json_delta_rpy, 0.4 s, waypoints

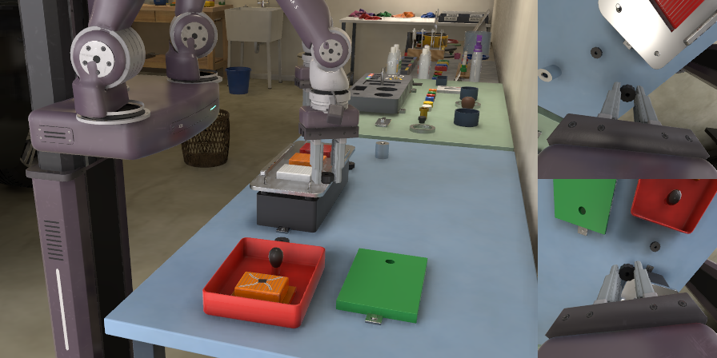R 443 -129 141, 0 0 -100, -89 -46 0, 26. L 327 322 140, 0 1 -100, -87 -50 0, 26. Base. Camera 621 -1135 491, -26 91 -33, 96 27 0

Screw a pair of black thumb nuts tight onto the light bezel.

{"right": {"position": {"x": -29.2, "y": 45.2, "z": 21.5}, "rotation": {"roll": 0.7, "pitch": -0.1, "yaw": 48.7}, "grip": 0.00}, "left": {"position": {"x": -2.4, "y": -53.4, "z": 21.7}, "rotation": {"roll": -0.1, "pitch": 0.4, "yaw": 43.3}, "grip": 0.00}, "base": {"forward": 0.0, "left": 0.1, "turn_left": 0.0}}
